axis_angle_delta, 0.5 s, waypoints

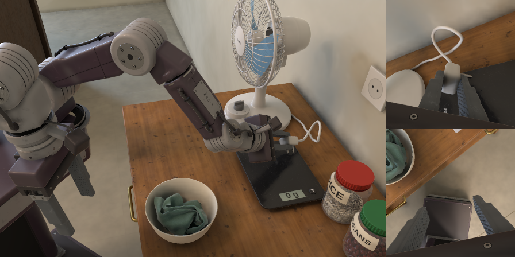R 360 -27 213, 13 5 -99, 35 -94 0, 71. L 563 489 64, 33 79 -52, 48 -61 -63, 23. Camera 729 -243 711, -40 65 -65, 85 53 0

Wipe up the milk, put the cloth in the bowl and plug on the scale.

right position: 0.0 0.0 0.0
left position: -0.2 -1.5 -0.3; rotation: -0.32 -0.92 0.22 21.1; gripper: 1.4
